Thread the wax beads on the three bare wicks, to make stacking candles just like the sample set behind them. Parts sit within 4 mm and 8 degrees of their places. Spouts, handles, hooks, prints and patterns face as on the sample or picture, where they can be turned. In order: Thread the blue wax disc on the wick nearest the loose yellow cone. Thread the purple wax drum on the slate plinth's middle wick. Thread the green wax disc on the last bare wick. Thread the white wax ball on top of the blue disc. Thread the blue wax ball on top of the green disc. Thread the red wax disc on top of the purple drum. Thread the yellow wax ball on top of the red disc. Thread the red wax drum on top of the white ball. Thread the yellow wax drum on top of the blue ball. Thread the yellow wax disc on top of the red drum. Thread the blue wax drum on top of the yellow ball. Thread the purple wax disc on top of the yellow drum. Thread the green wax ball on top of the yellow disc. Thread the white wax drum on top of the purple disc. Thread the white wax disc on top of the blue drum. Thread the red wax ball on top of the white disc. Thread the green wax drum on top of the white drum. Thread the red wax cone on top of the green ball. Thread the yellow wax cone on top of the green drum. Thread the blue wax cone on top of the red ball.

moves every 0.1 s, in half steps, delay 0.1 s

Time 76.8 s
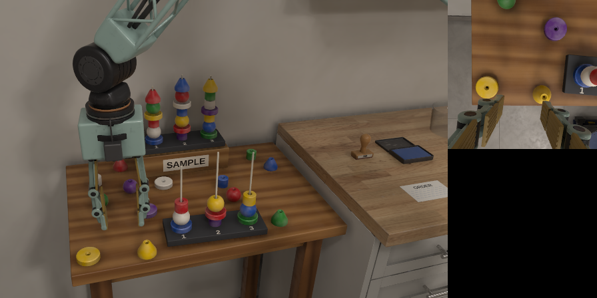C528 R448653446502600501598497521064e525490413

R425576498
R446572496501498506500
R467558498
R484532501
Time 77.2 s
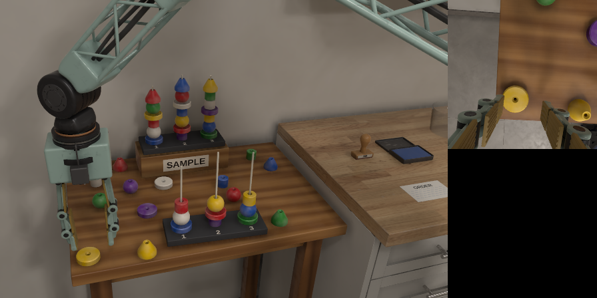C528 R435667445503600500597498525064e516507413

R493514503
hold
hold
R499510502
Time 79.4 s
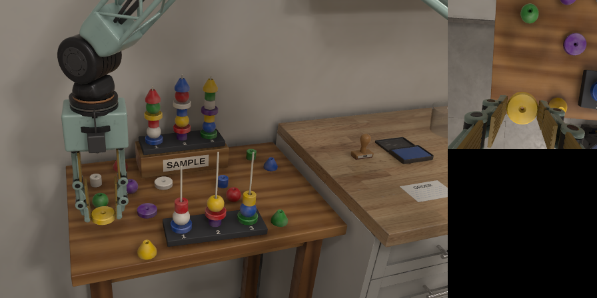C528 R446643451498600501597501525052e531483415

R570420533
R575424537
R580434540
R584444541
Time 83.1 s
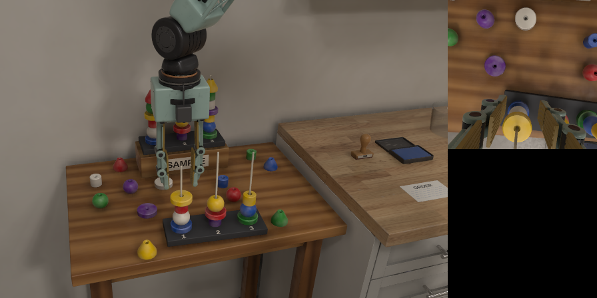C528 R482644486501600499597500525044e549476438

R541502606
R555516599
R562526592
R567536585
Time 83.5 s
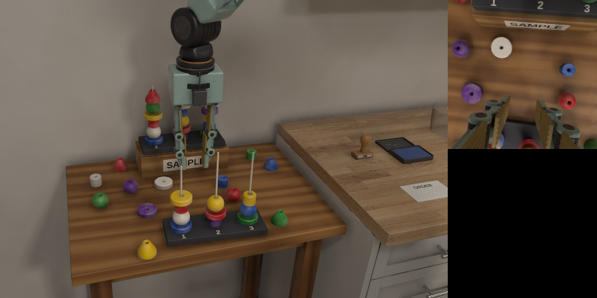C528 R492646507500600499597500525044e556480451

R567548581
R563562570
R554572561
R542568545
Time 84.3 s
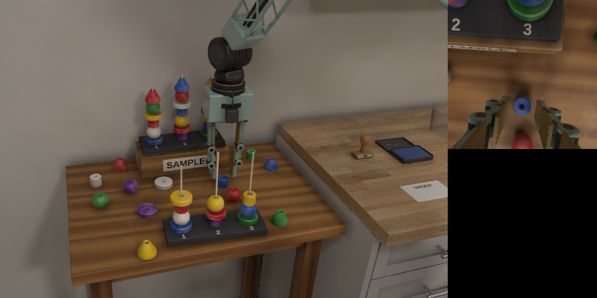C528 R509666527500600499597500525044e562494468

hold
hold
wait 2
R498500499
hold
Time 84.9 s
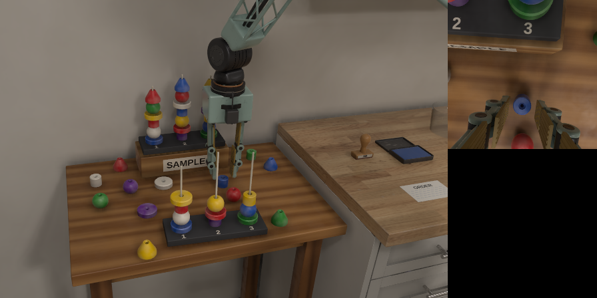C528 R509666526500600500597500525044e561494468

hold
hold
R500518500
R500534500
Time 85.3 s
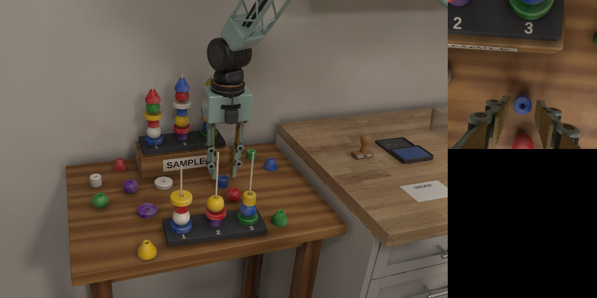C528 R509667526500600500597500525044e561495468

R500536500
R500520500500500500481
R500508500
hold
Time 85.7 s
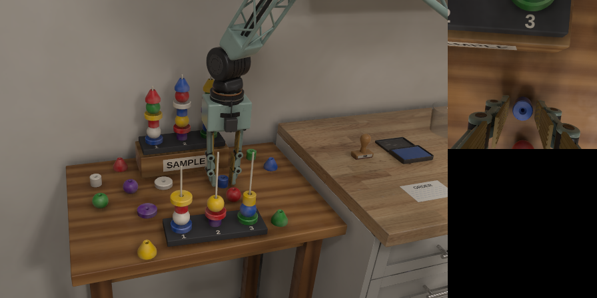C528 R509673526500600500597500525044e560498469

hold
hold
hold
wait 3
R500472497
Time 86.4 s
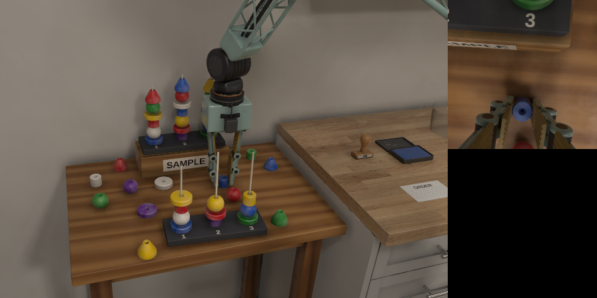C528 R509673526500600500597500525031e560498469

R499442492
R498410479
R496402468
R497398456
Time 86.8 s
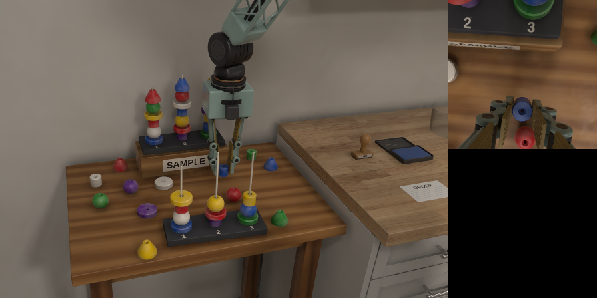C528 R508657522499600501597501525031e563485463

R496400450
R494404444
R493408438
R494412434
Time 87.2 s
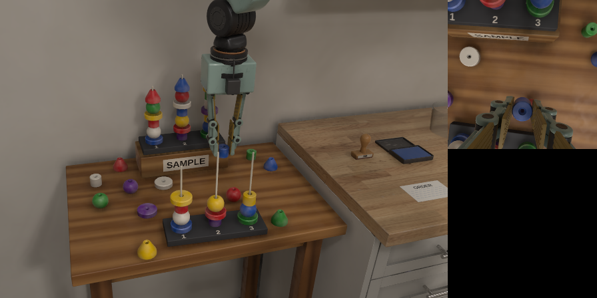C528 R507636511499600501597500525031e567469450

R494416426
R493422418
R490430414
R489444406
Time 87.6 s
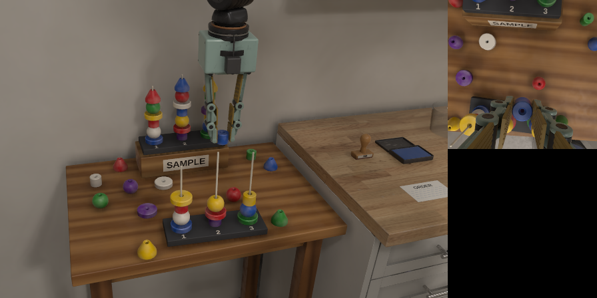C528 R506620494499600502597500525031e571454436

R490460401
R492480413
R492494433
R497502463
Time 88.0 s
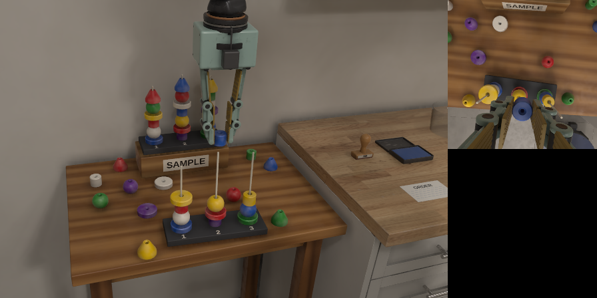C528 R504614477500600502597500525031e572447424

R499502487
hold
hold
hold
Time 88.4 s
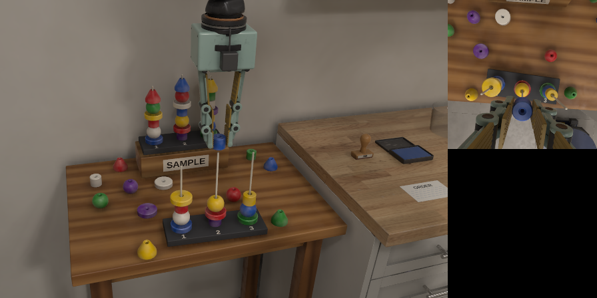C528 R504614475500600500597500525031e572447424

hold
hold
R501502498
hold
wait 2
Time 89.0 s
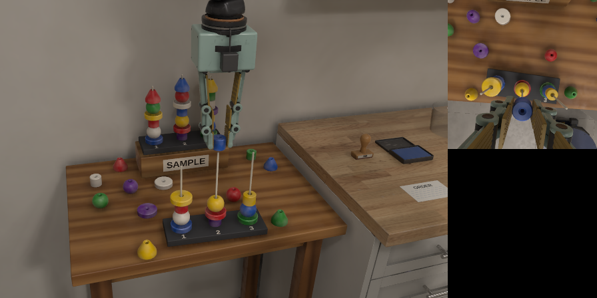C528 R504614475500600500597500525031e572447424

R500506500
R500514500
R499522502
R500526500
R500540500
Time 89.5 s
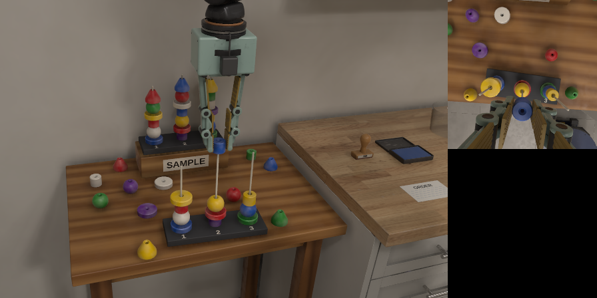C528 R504618475500600500597500525031e570449426

R500554500
R500566500
R500570500
R500570500
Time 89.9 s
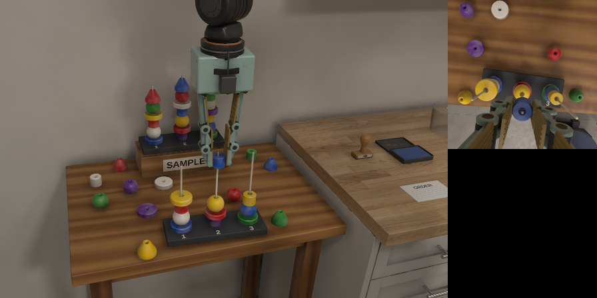C528 R504630475501600499597500525031e564456430

R500570500
R502566501
R500556500
R500538500
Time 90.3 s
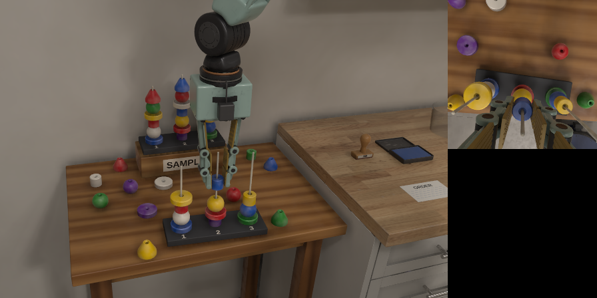C528 R504644475501600499597499525031e558464434

R500520500502500501511
R501506498
hold
R500500500
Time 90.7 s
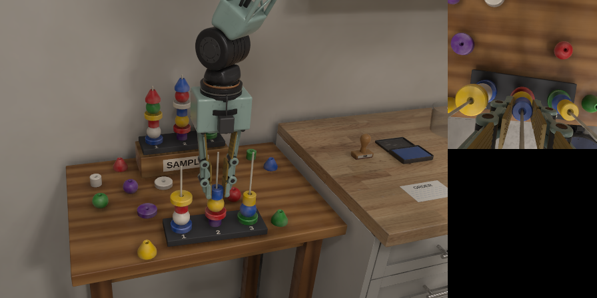C528 R504648475500600500597500525034e557466435

hold
hold
hold
hold
R490496527
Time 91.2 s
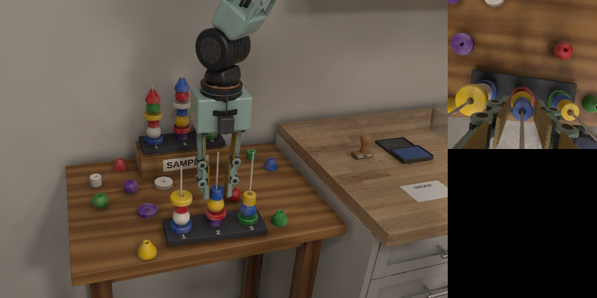C528 R504648475500600500597500525042e557466435

R476494557500500500522
R454498573
R432504567
R409512550
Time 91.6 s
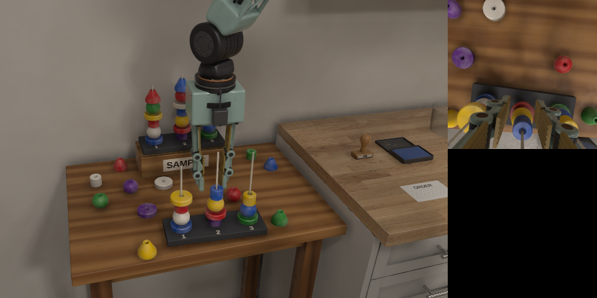C528 R497647486500600499597500525048e555473441

R397522534
R392534513
R394544500
R404562492
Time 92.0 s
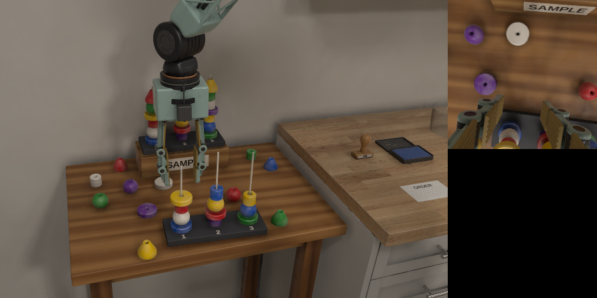C528 R476652492502600499597498525064e542489442

R418574490
R440574491
R461560492
R482534494
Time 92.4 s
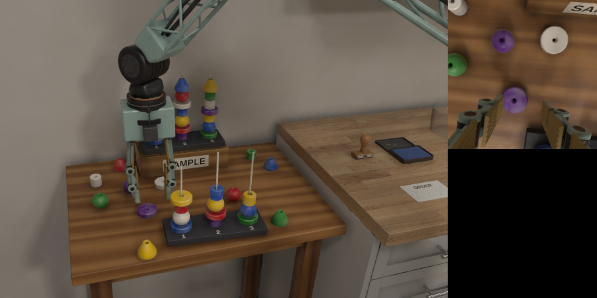C528 R461667490502600499597498525064e532505442

R494512498
R500500500
hold
R500504500
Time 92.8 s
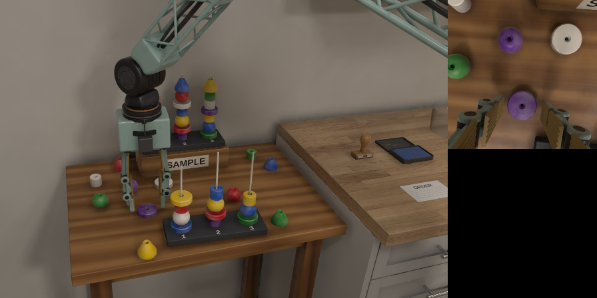C528 R460669490500600500597500525064e532505442

R500510500
R500520500
R500520500
R500516500500500500482
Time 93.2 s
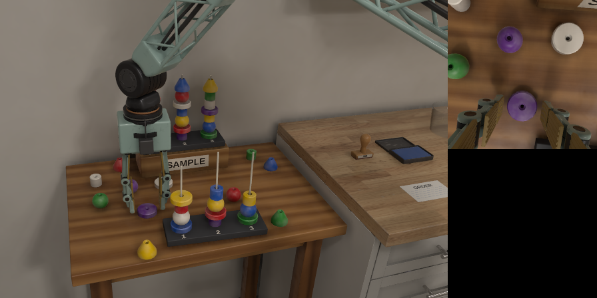C528 R460672490500600500597500525064e531507443

R500508500
hold
hold
hold
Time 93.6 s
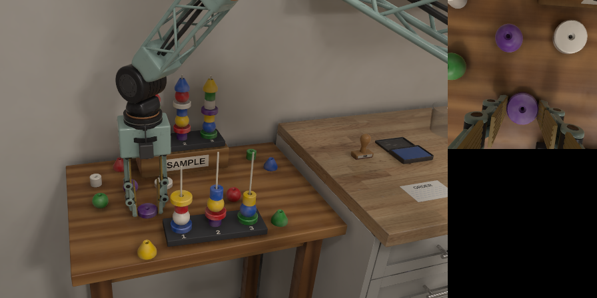C528 R460674490500600500597500525051e531508443

hold
R500500500500500500493
R500500500500500500504
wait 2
R504474501
R512444501
R526414502
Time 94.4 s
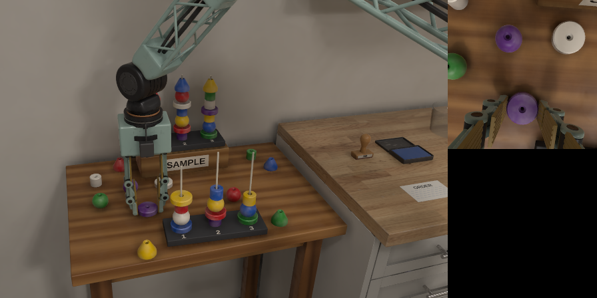C528 R461668490500600501597500525051e533503442

R540406502
R555404503
R562406503
R568412502
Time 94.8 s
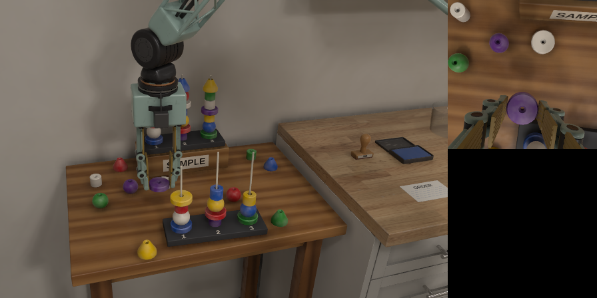C528 R471649491498600501597501525051e544484440

R572416500
R576418498
R580422496
R584428494
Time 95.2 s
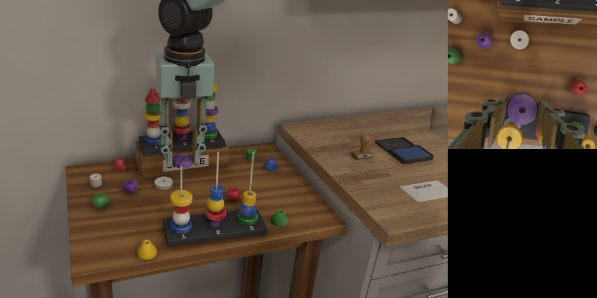C528 R487631491498600501597501525051e557467437

R589434490
R592442485
R597450479
R598468470
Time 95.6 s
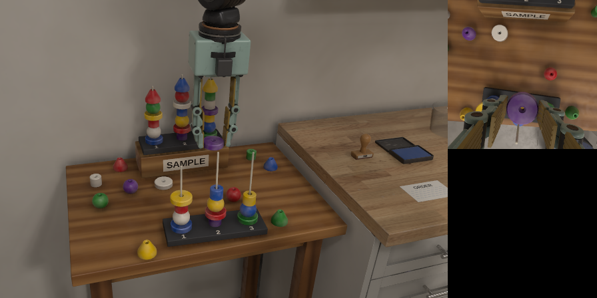C528 R506619488498600501597502525051e572452432

R597482464
R582496465
R560504472
R532506483
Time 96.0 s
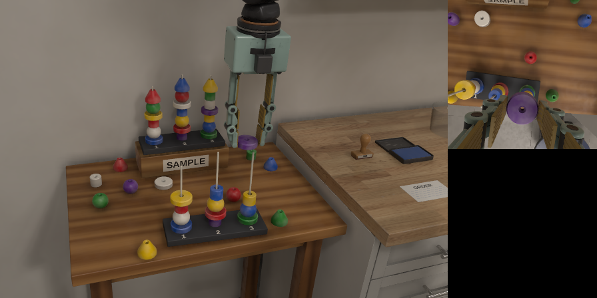C528 R523617481498600501597501525051e582443428

R511504495
hold
hold
hold
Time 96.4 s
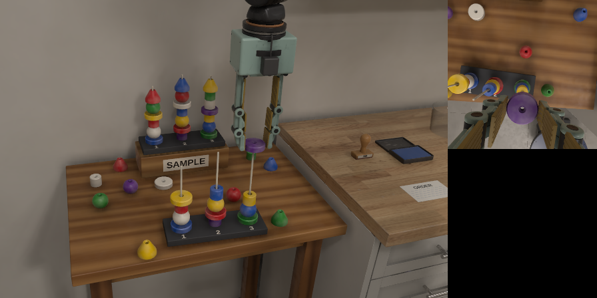C528 R525617480500600500597500525051e582443428

R501508498
R501514498
R500522500
R500526500
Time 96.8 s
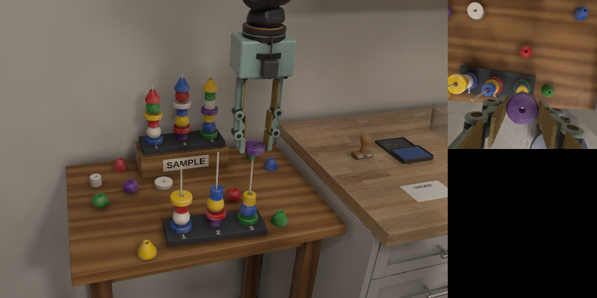C528 R525620480500600500597500525051e580445429

R500540500
R500554500
R499562502
R500562500
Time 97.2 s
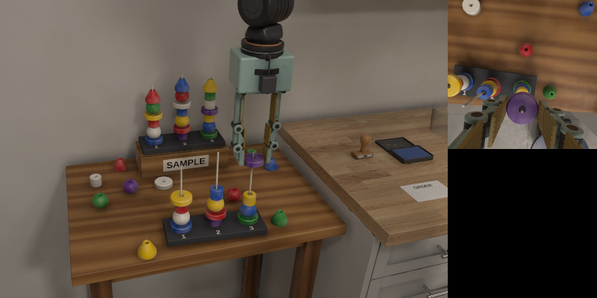C528 R525630480501600500597499525051e576450434

R500560500
R500562500
R500560500
R500554500
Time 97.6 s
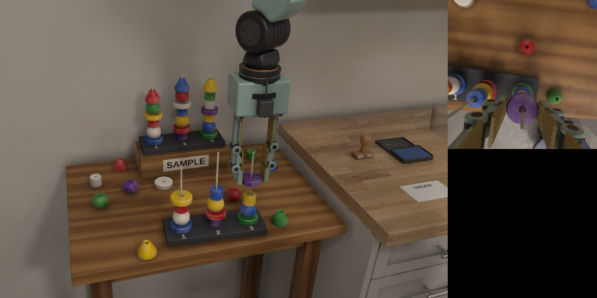C528 R525643480501600500597499525051e570458439

R501538498
R500522500502500501510
hold
R500502500
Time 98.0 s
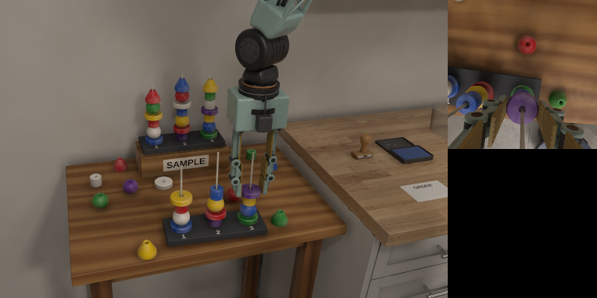C528 R525649480500600500597500525058e567461441

hold
hold
hold
R494486523
R486474547500500500492
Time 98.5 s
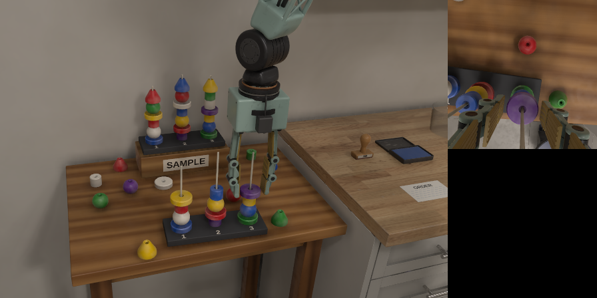C528 R525649480500600500597500525062e568461442

R469464567
R448464571
R425470562
R410482549
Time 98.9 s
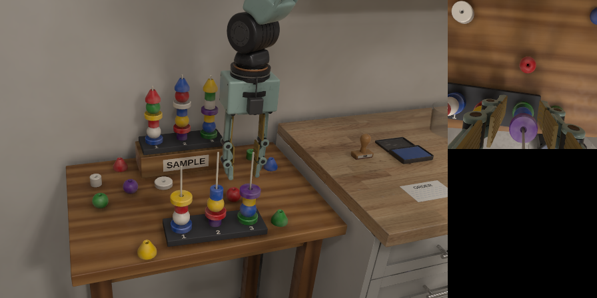C528 R516641494500600500597500525054e567464445

R401492532502500501500
R394502520
R393508511
R392514503
